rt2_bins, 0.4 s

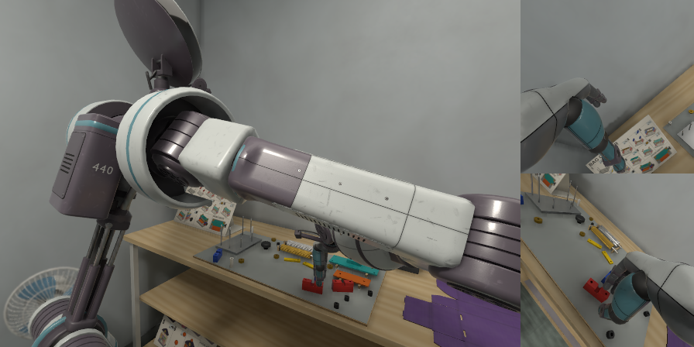R 523 -250 84, 0 1 -100, 86 52 0, 33, tips 21 31 153, 30 85 155, 6 85 154. L 684 525 573, 0 0 -100, -100 0 0, 119, tips 21 14 152, 30 -130 154, 6 -130 154. Camera -242 -659 550, 73 67 -14, 68 -73 4

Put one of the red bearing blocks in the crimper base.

0 130 133 134 129 127 124 183 128 128 128 128 128 128 128 128 128 128 128 128 128 128 128 0 128 128 128 128 128 128 128 128 128
